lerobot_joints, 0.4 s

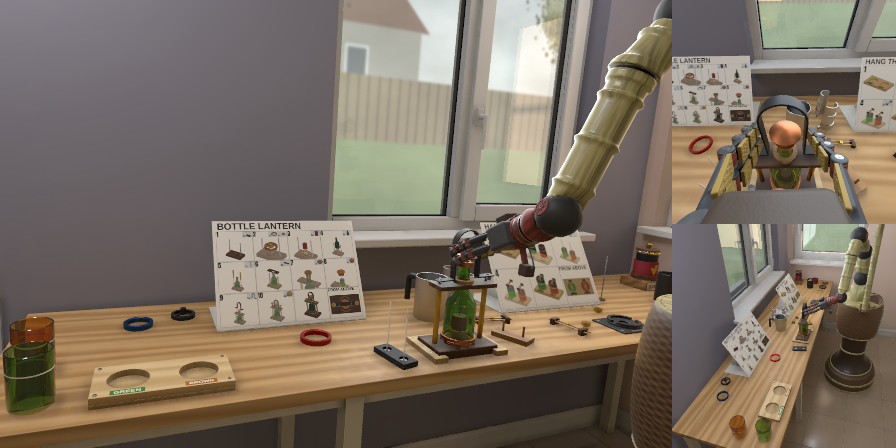R joints -74 12 30 117 85 -57 -27, 392 412 251, 88 3 -48, 4 -100 3, 71. Torso joints 202. Base. Camera -541 1095 486, 93 -33 -16, -33 -94 6
{"j1.pos": -73.7, "j2.pos": 11.6, "j3.pos": 29.6, "j4.pos": 116.8, "j5.pos": 84.9, "j6.pos": -57.1, "j7.pos": -26.6, "grip.pos": 54, "t1.pos": 201.6, "forward.pos": 0.0, "left.pos": 0.0, "turn_left.pos": 0.0}

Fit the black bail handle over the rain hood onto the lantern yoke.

{"j1.pos": -72.9, "j2.pos": 11.5, "j3.pos": 29.6, "j4.pos": 116.7, "j5.pos": 84.6, "j6.pos": -56.4, "j7.pos": -26.5, "grip.pos": 46, "t1.pos": 201.5, "forward.pos": -0.1, "left.pos": 0.1, "turn_left.pos": 0.0}
